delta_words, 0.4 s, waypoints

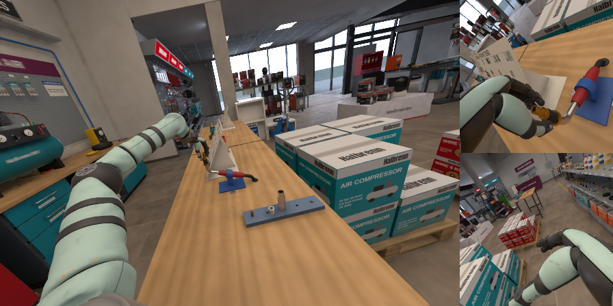R 348 99 -98, 13 36 92, 97 14 -19, 81, tips 13 -10 103, 18 89 104, 3 90 105. L -171 250 639, 0 100 -1, -40 -1 -91, 24, tips 13 -21 105, 20 -58 106, 5 -58 105. Base. Head 47 12. Camera 439, -7 37 93, 98 19 0

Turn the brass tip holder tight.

R away 1 L right 1 ccw 45 open 1t500500500i500500500m500500500 B500500500
